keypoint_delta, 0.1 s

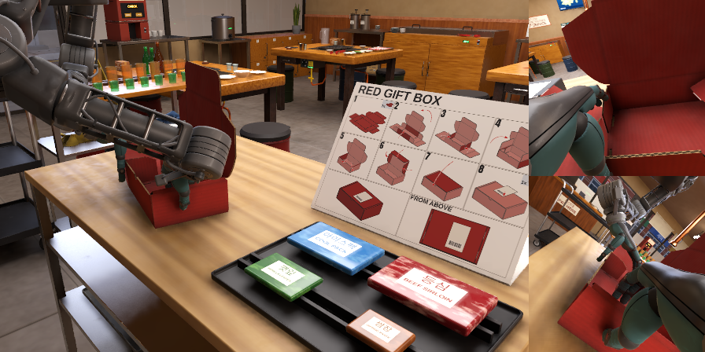R -185 386 863, -11 93 35, -47 -37 80, 48, tips 15 21 124, 24 83 126, 7 85 126, -10 40 65. L -301 391 1038, 38 90 -21, -70 14 -70, 96, tips -13 3 119, 21 -130 107, 4 -130 108, -13 -130 105. Base. Camera 1262, 0 37 93, 100 1 0

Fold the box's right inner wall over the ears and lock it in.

R492497507509499495514511486t500507499i500498500m500496499r500501500 L500502501498499499499502499t500500500i499504502m500500500r500501501 B500500500
